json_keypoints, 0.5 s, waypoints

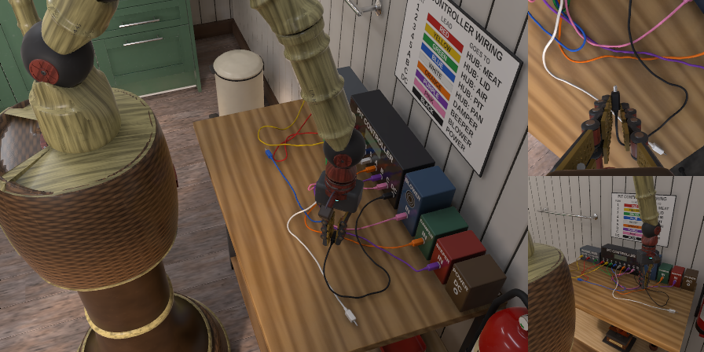R 519 -244 97, -1 1 -100, 76 -65 -1, 12. Base. Camera 160 -952 1088, 19 68 -71, 96 -29 -3
{"arm": {"points": [520.0, -244.7, 216.8, 507.2, -233.3, 97.0, 531.2, -253.9, 96.7]}, "base": [0.0, 0.0, 0.000]}

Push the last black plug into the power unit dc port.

{"arm": {"points": [597.9, -365.9, 216.8, 594.9, -356.0, 96.8, 599.7, -375.4, 96.8]}, "base": [0.2, -0.2, 0.001]}
